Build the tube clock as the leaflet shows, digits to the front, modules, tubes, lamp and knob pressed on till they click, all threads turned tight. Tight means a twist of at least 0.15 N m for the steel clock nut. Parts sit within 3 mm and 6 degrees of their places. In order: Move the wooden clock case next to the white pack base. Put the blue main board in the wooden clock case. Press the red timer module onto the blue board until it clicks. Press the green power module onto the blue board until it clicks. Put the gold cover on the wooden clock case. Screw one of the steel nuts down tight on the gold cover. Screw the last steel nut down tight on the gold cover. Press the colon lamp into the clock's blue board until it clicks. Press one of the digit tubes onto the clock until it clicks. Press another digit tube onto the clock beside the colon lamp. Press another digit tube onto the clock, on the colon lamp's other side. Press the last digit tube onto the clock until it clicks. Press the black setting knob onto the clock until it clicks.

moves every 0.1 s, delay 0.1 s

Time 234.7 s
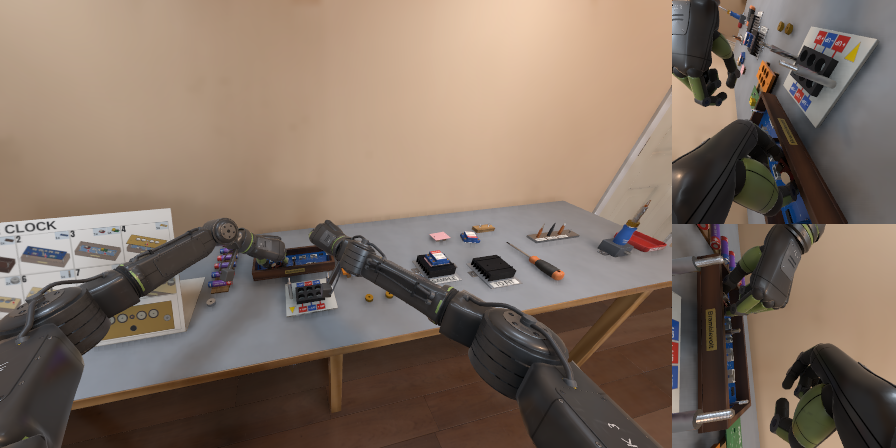C531 R495606400509563577418461542004t517533606i518561608m507544574r490540566l478539559e562578297 L454626395493589545401499485011t515471624i515436625m507455563r490457556l478458551e403576305

L501500498
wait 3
Lt501495499i501505499
Lt500499500i500501500
Lt500502500i500498500
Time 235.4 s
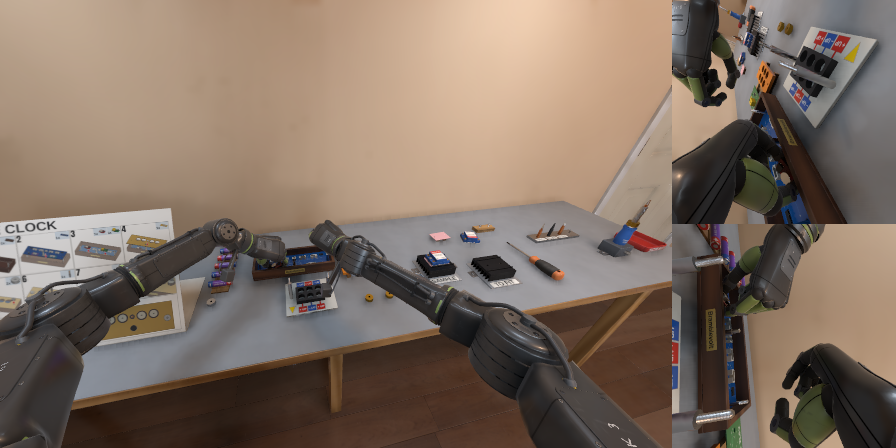C531 R495606400509563577418461542004t517533606i518561608m507544574r490540566l478539559e562578297 L454626394493589545401500485011t515472624i515436625m507455563r490457556l478458551e402576305

Lt500501500
L501499498t500501500
L502499498500499500500t500502500i500499500
L502498499t501502500i500499500
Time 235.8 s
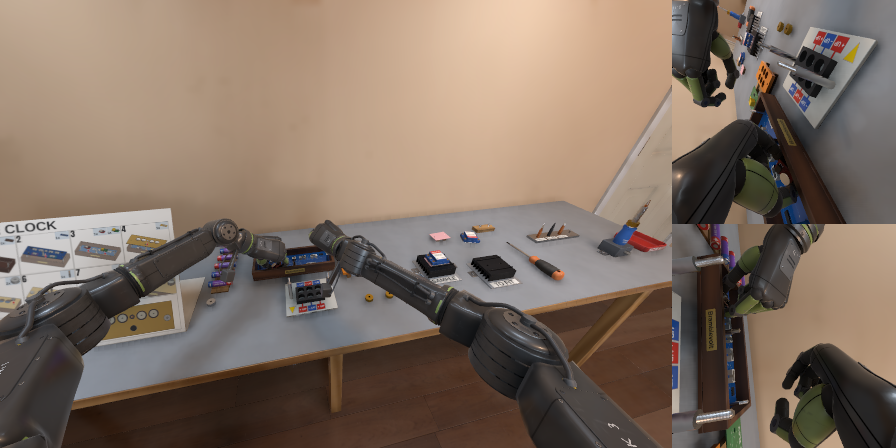C531 R495606400509563577418461542004t517533606i518561608m507544574r490540566l478539559e562578297 L454626394493589544401499485013t514473624i515434625m507455563r490457556l478458551e402576304

hold
Lt501503500i500497500
L502498499500500499500i500498500
hold
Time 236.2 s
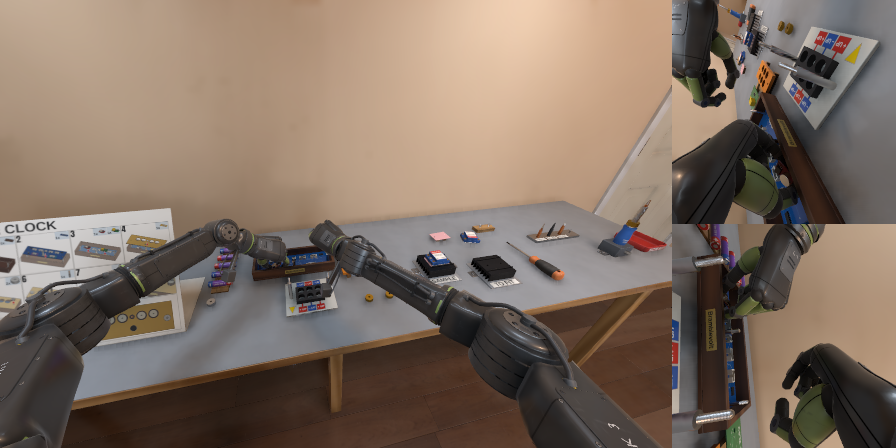C531 R495606400509563577418461542004t517533606i518561608m507544574r490540566l478539559e562578297 L455626394493589544401499485016t514475624i515433625m507455563r490457556l478458551e402576304

hold
L501498498
hold
hold
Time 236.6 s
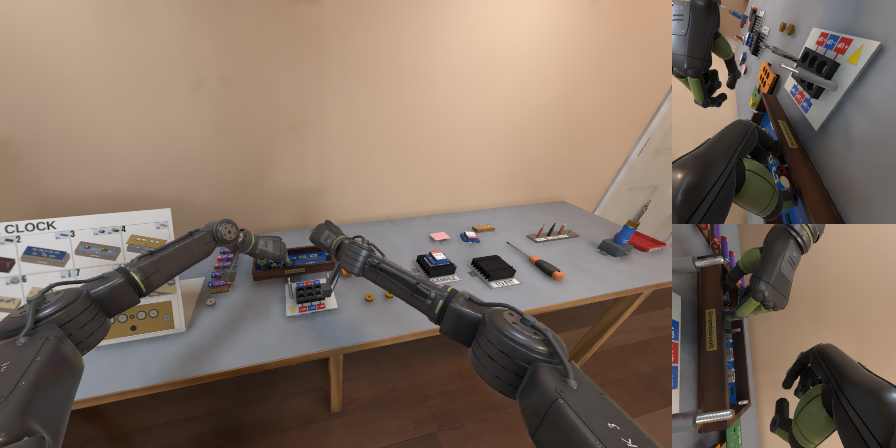C531 R495606400509563577418461542004t517533606i518561608m507544574r490540566l478539559e562578297 L455626394494589544401500485018t515477624i515432625m507455563r490457556l478458551e403576304

L501498500501499499500t500499500
L501497501501498499500
L501496500501498499500
L502496500501498499500
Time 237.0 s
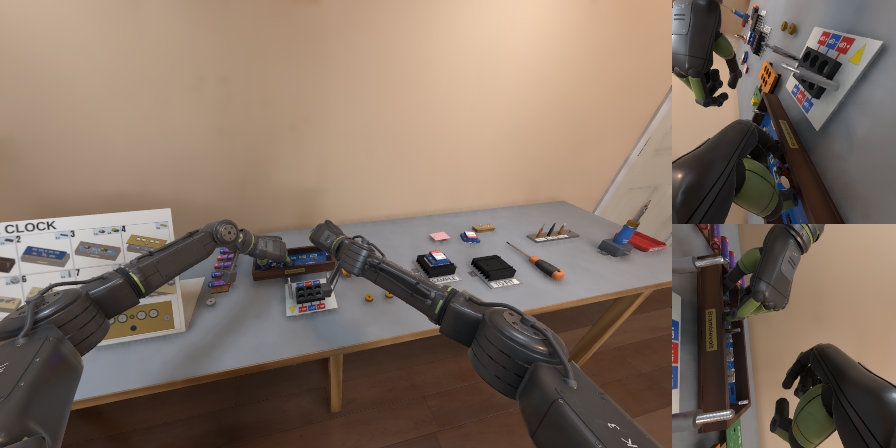C531 R495606400509563577418461542004t517533606i518561608m507544574r490540566l478539559e562578297 L455626395494589545401501483018t515476624i515432625m507455563r490457556l478458551e402576304

L502496500500499499500
L502495499500500499500
L502495499500500498500
L501496499501500498500i500499500m500500501
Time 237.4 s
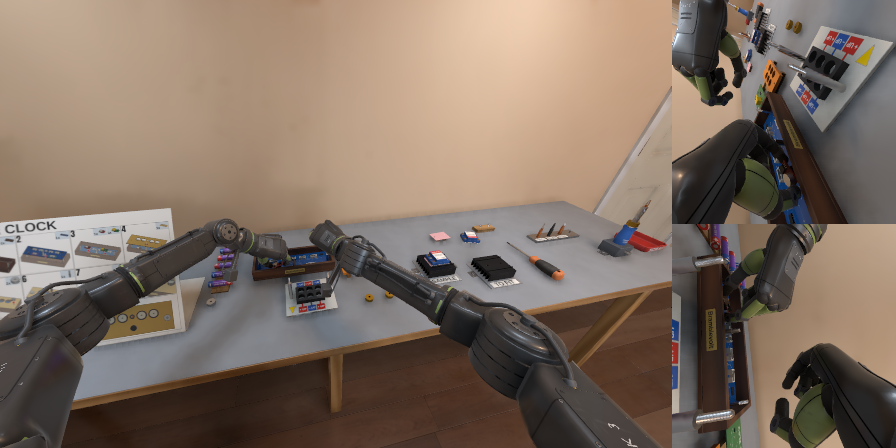C531 R495606400509563577418461542004t517533606i518561608m507544574r490540566l478539559e562578297 L456624395494589545402503482018t515476624i515432625m507455563r490457556l478458551e402576304

L501496498501500498500
L501496498500500498500m500501502r500501502l500501501
Lm500501505r500502503l500502503
Lm500501507r500503504l501503504
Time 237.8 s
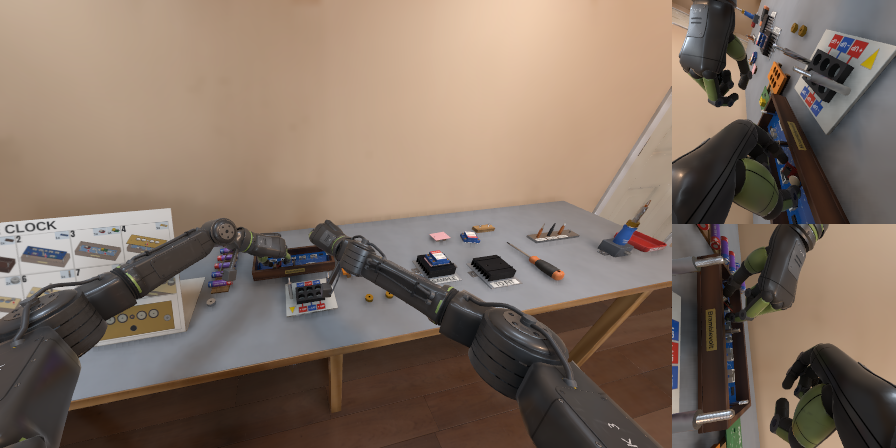C531 R495606400509563577418461542004t517533606i518561608m507544574r490540566l478539559e562578297 L456623395497589546402506482018t515476624i515431625m507456564r490457557l478458551e402577304

Lm499500506r500501506l501501505
Lm499500505r500501505
L501498499r500500504l500500503
L500494498
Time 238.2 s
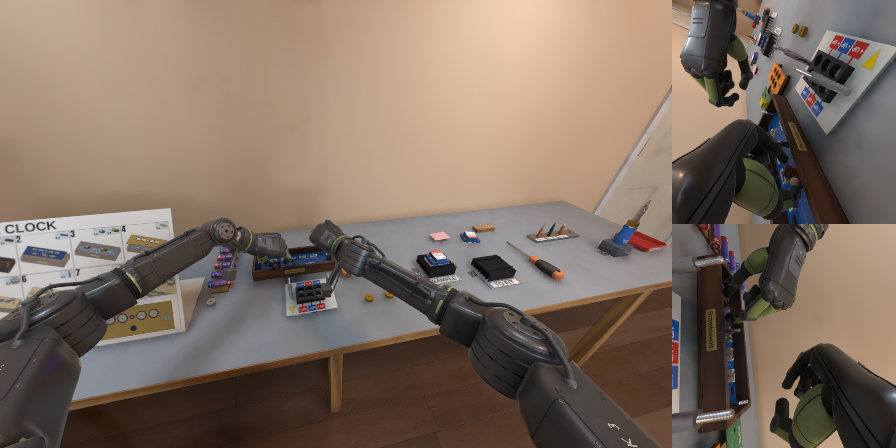C531 R495606400509563577418461542004t517533606i518561608m507544574r490540566l478539559e562578297 L456623395498589545402507482018t515476624i515430625m506457571r490460563l479461557e402577304

L500489498498500500500l500500502
L499489498493500500500m500499501r500500501
L498492499488499501500r500500501
L497495499488499501500
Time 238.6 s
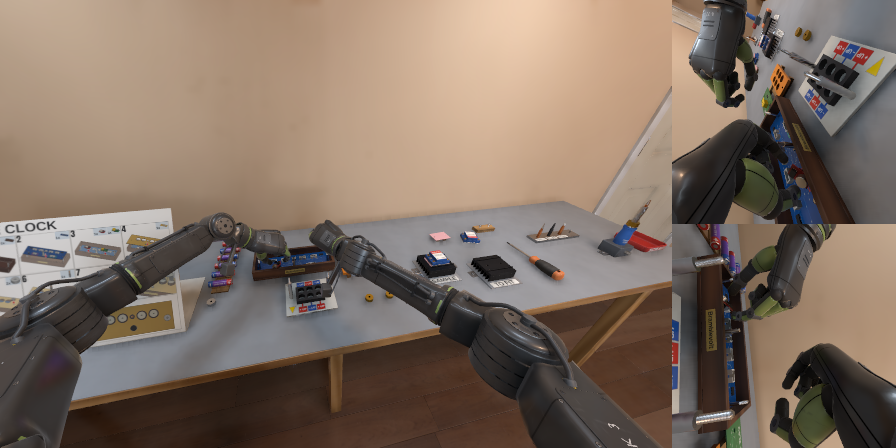C531 R495606400509563577418461542004t517533606i518561608m507544574r490540566l478539559e562578297 L456620395498591541402506481018t515476624i515430625m506457573r490460565l479461559e403575305

L498496498490500501500m500500501
L495497497494500502500
L493498496498500502500
L494499497
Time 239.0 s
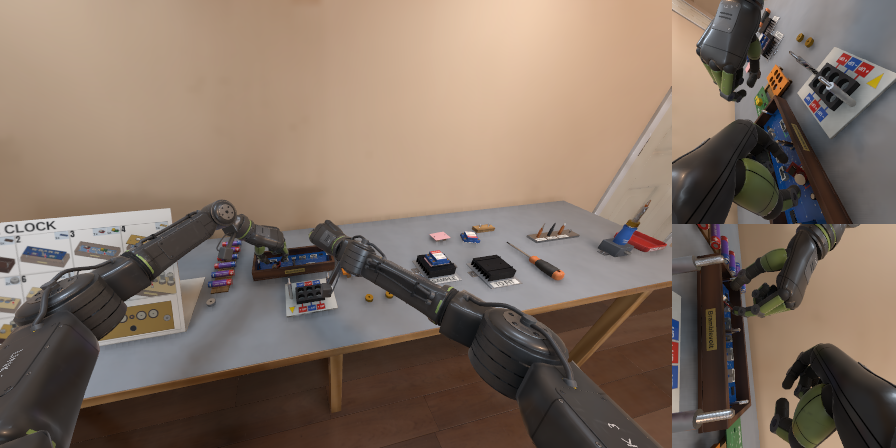C531 R495606400509563577418461542004t517533606i518561608m507544574r490540566l478539559e562578297 L454619394496596527402501480018t515476624i515430625m506457574r490460566l479460559e407573308

L498499498500500501500
hold
hold
L500498500
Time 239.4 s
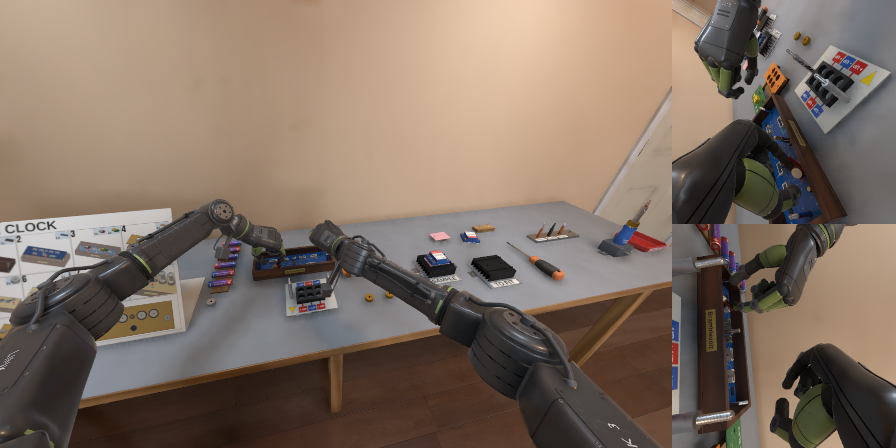C531 R495606400509563577418461542004t517533606i518561608m507544574r490540566l478539559e562578297 L452620393494596526402500480018t515476624i515430625m506457574r490460566l479460559e406573308

L498498500
L499499500
hold
L502500499
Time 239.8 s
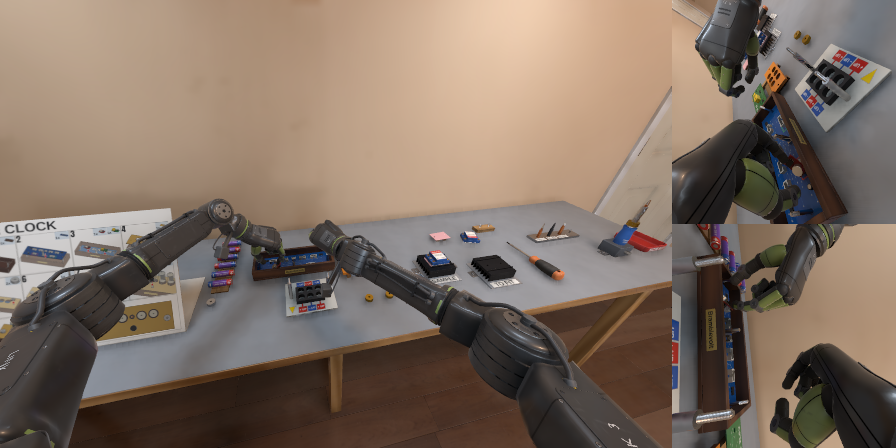C531 R495606400509563577418461542004t517533606i518561608m507544574r490540566l478539559e562578297 L451620394494596527402500480018t515476624i515430625m506457574r490460566l479460559e407573308

L503500499
L504500499
L504500498
L504500498
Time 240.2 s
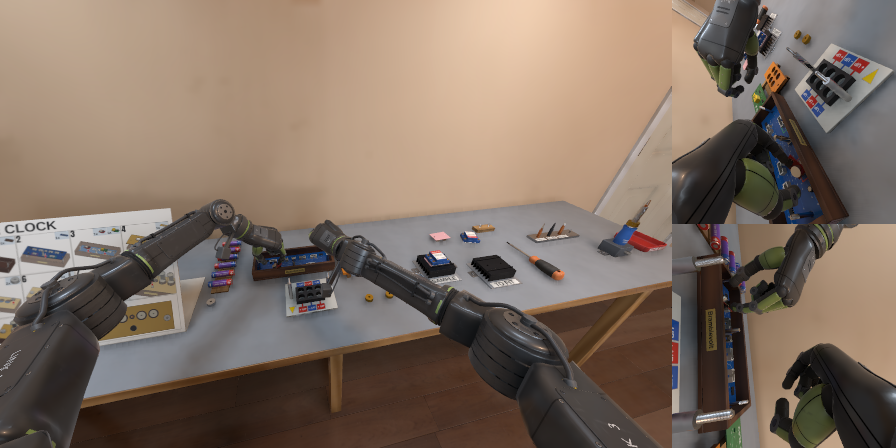C531 R495606400509563577418461542004t517533606i518561608m507544574r490540566l478539559e562578297 L452620394494596527402500480018t515476624i515430625m506457574r490460566l479460559e407573309

L504500499
L504500499
L504500498
hold
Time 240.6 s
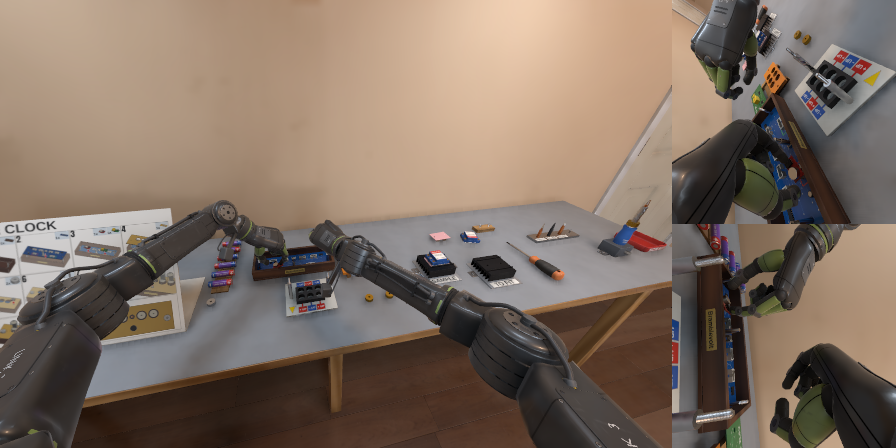C531 R495606400509563577418461542004t517533606i518561608m507544574r490540566l478539559e562578297 L454621394494596527402500480018t515476624i515430625m506457574r490460566l479460559e408573309

hold
hold
L502499500499500502500
L504500500499500503500t500501500
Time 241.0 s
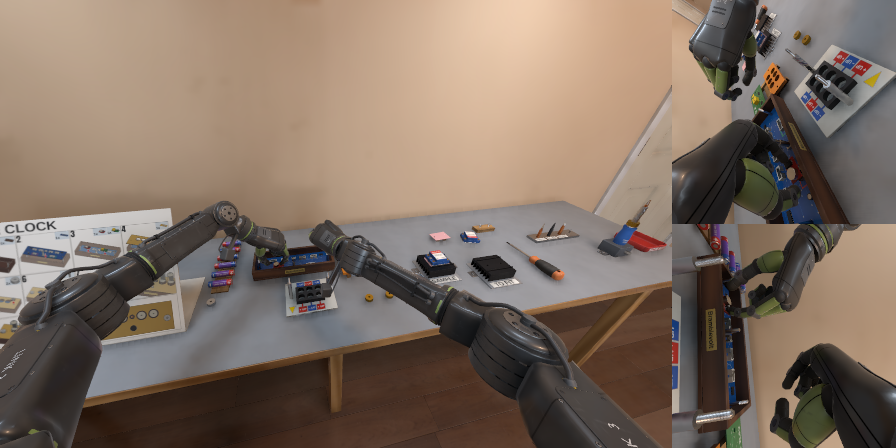C531 R495606400509563577418461542004t517533606i518561608m507544574r490540566l478539559e562578297 L454621394494596527402500480018t515476624i515430625m506457574r490460566l479460559e408573309

L504500500t501496499i501505499m500500499
Lt501492498i501509498m500500497r500500497l500500498
Lt501491498i501510498l501500497
Lm500500497r500500497
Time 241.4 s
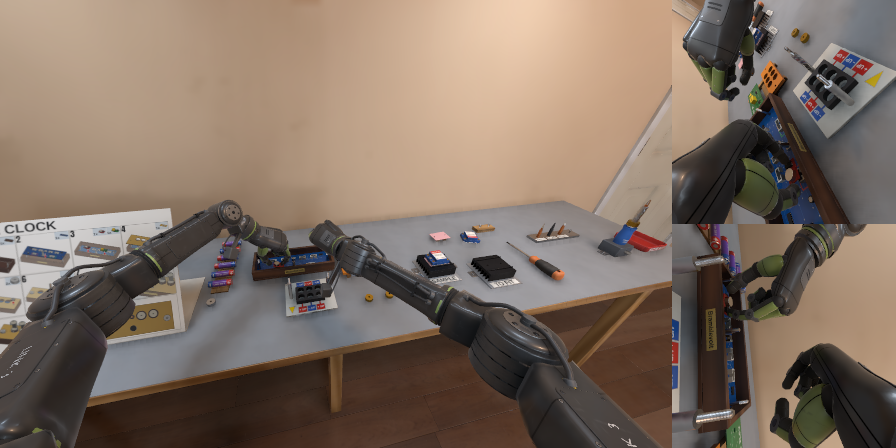C531 R494606400509563577418461542004t517533606i518561608m507544574r490540566l478539559e562578297 L455621394492596526402497480013t515473623i516433625m506457573r490460565l479460559e409573310

L502499499500500499500t500496500m500500497r500500497l501499498
L503499500500500498500t499506502i499493502m500500502r500500502l500500502
L503500500501500497500m500500502r500500502l500501503
L503500499
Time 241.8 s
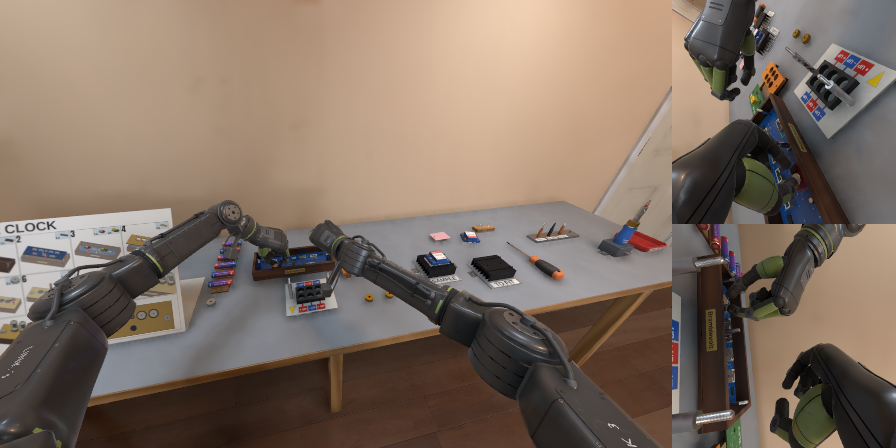C531 R494606400509563577418461542004t517533606i518561608m507544574r490540566l478539559e562578297 L455621394493596525402498480005t516468623i516439624m506457570r490460562l479460556e410573310

L503500499m500500502r500500502
L503500499500500501500m500500502
hold
hold
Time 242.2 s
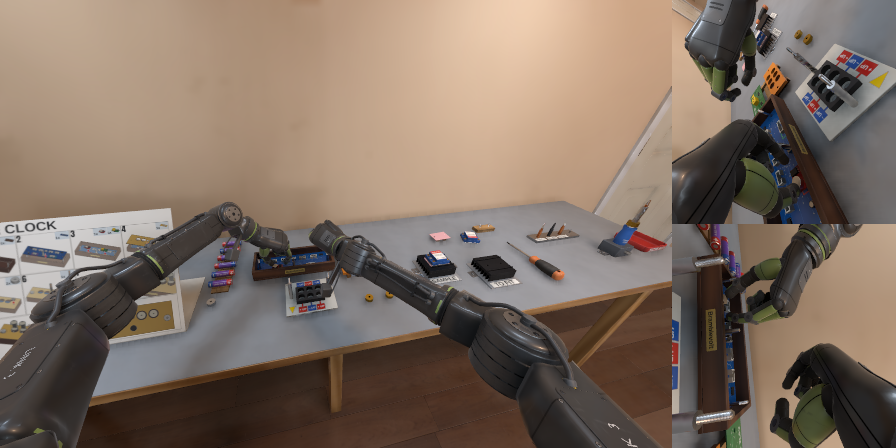C531 R495606400509563577418461542004t517533606i518561608m507544574r490540566l478539559e562578297 L456622395495596526402500480014t515474624i515432625m506457573r490460565l479461559e410574310

hold
hold
L500497498500500503500
L500496498499500505500t500495500i500506500
L501496499499500506500t500498500i500504500
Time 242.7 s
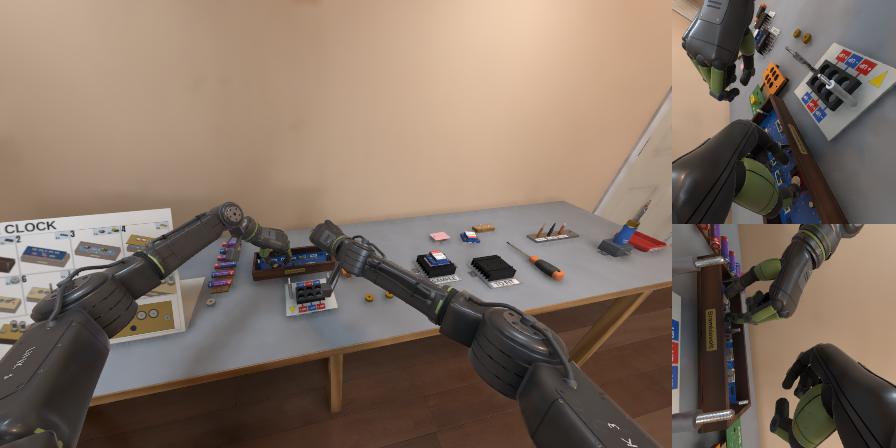C531 R495606400509563577418461542004t517533606i518561608m507544574r490540566l478539559e562578297 L456622395493596526402498480015t515474624i515432626m506457574r490460566l479461559e410574310

L501497499499500506500t501494499i501506498m500500499r500500499l500499499
L500498498499500506500t500496500i500506500m500500501r500500501l500500501
L500498498499500507500i500504500
L501499499499500506500l500500501
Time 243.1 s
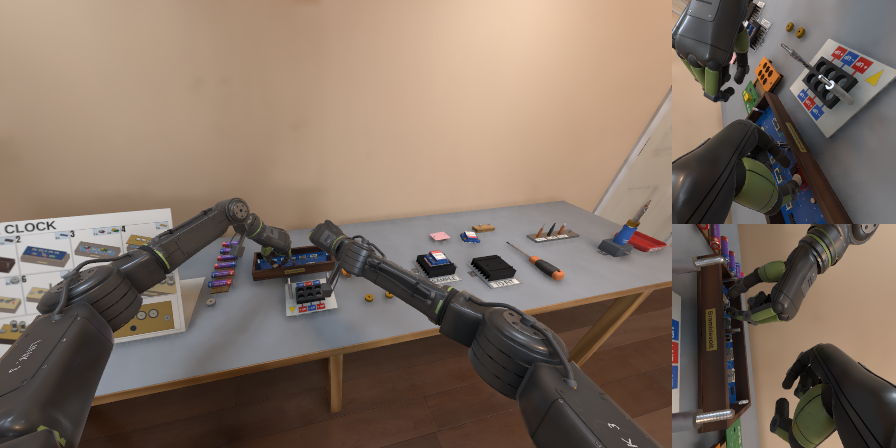C531 R495606400509563577418461542004t517533606i518561608m507544574r490540566l478539559e562578297 L456621394484596524403489480006t515469624i516439625m506457573r490460565l479461559e412571312

L501500499499500505500t500497500i500503500
Lt500496500
L500500499
Lt501497499i501504499m500500499r500500499l500500499e501497501
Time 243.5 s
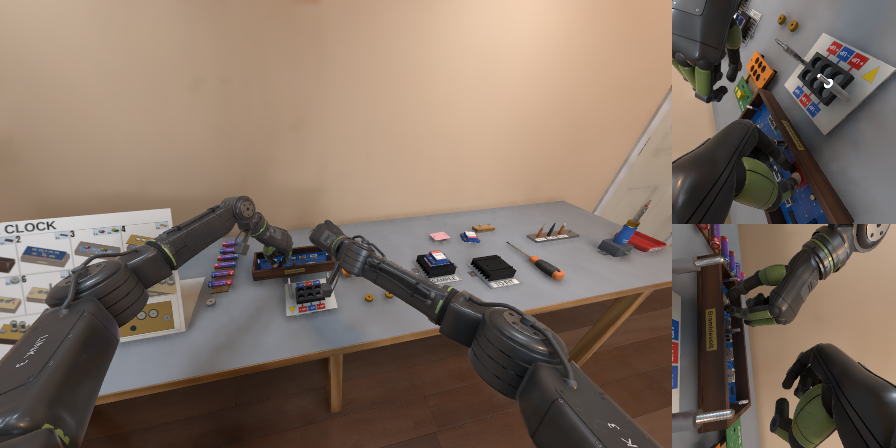C531 R494606400509563577418461542004t517533606i518561608m507544574r490540566l478539559e562578297 L456622394478595523404482481001t515466624i516442626m506457575r490460566l479461560e414570313

L501500498t500494498i501508497m500500497r500500497l501500497
hold
Lt500496499m500500497r500500497
Li501504499m500500497r500500497l500500497
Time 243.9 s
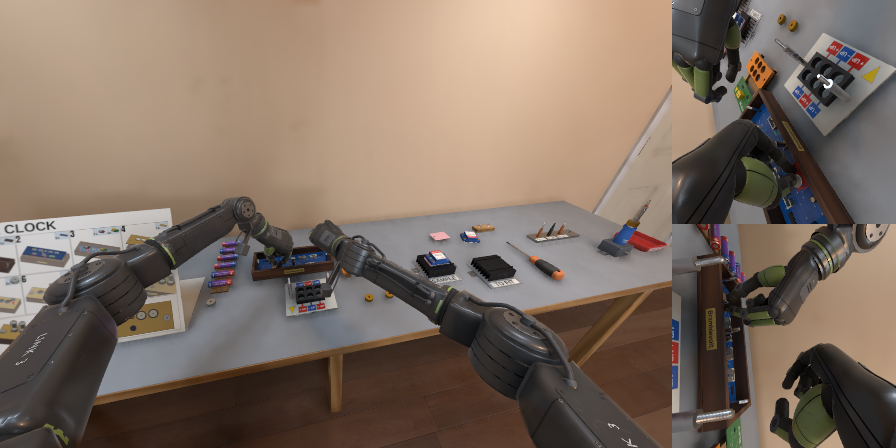C531 R494606400509563577418461542004t517533606i518561608m507544574r490540566l478539559e561578297 L456622394478595523404482481000t515460623i516446624m506457572r490460564l479461558e414569313

Lm500500497
Lt500499500m500500497r500500497
L500499499m500500497r500500497l500499498
Lm500500497
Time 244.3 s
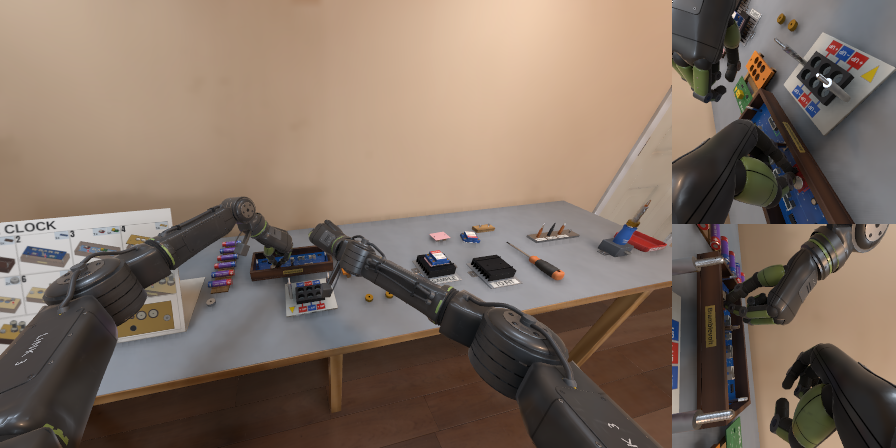C531 R494606400509563577418461542004t517533606i518561608m507544574r490540566l478539559e562578297 L456622394478595523404482480000t515460623i517447624m506457569r491460561l479461555e414569313

L501501498t500503501i499496501m500500506r499499505l500500505
L501504498r499499505l500501505
L500507499t500504501
L500509499t501504502r500500502l500500502
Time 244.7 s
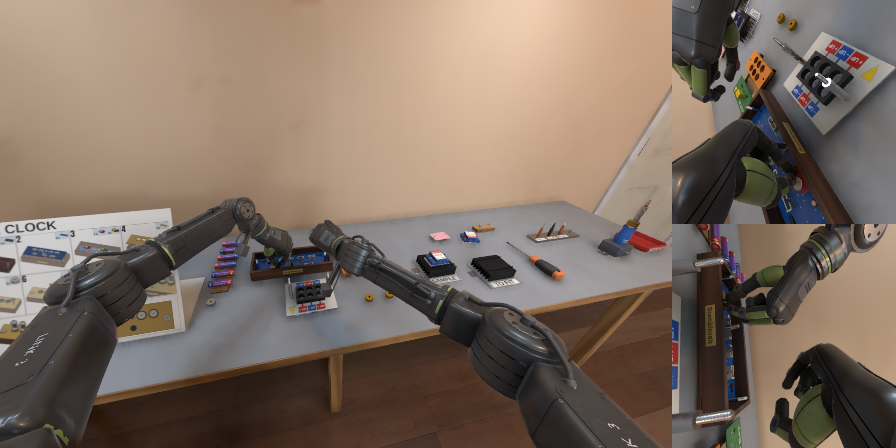C531 R494606400509563577418460542004t517533606i518561608m507544574r490540566l478539559e561578297 L456623395478595523404482480000t514461623i516445625m507457572r490460563l479461558e414570313

L499512499r500500502
L499514499t502503502
L498516499r500500501
L498518499t503503501
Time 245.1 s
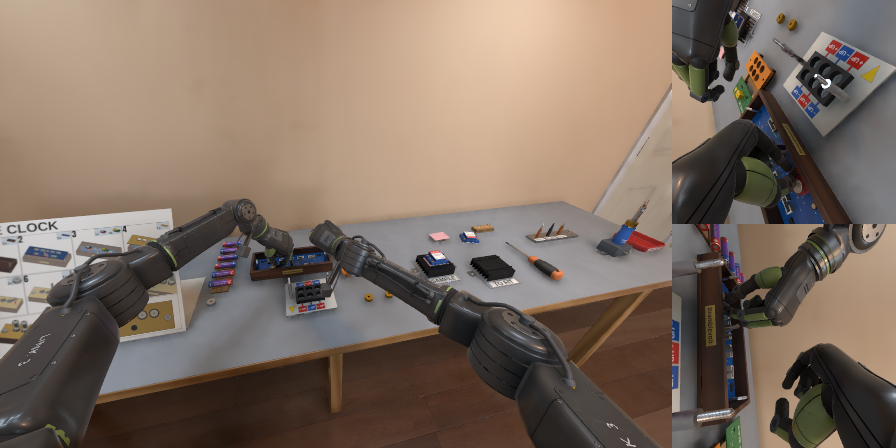C531 R494606401509563577418460542004t517533606i518561608m507544574r490540566l478539559e561578298 L456623395478595524404482480000t513463624i516443625m506457574r490460566l478461559e414570314

L497518500t504502501
L496519500t505502501
L496520500t506501501
hold
Lt507501501
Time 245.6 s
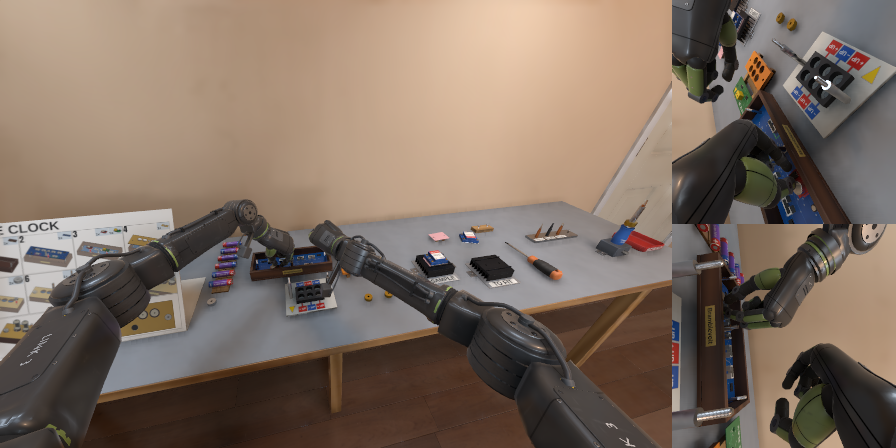C531 R494606401509563577418460542004t517533606i518561608m507544574r490540566l478539559e560578299 L456623396477594524404482480000t512464624i516443625m506457574r490460566l478461560e414571315

hold
Lt508500501
hold
R502500501 L496518499t508500501
R512499495497502501500 L496509499
R525497488494504502500 L496497499t509500500
R537493481492505503500 L500483497
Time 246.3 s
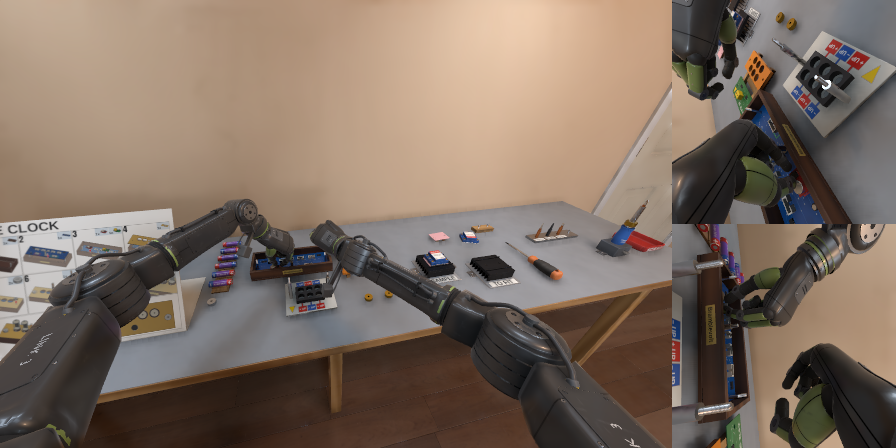C531 R497606400510564576419461543004t517533606i518561608m507544574r490540566l478539559e564578298 L456623396477594524404481480000t514463624i516443625m506457574r490460566l478461560e414570315

R544490475491505504500 L505470492t505508500i499494500
R547488471490506505500 L508457482500499499500t497518500i499482500
R548489471490507505500e545488485 L507454472500498498500t494520500i499480500
R547491472490506504500 L505457465500498497500
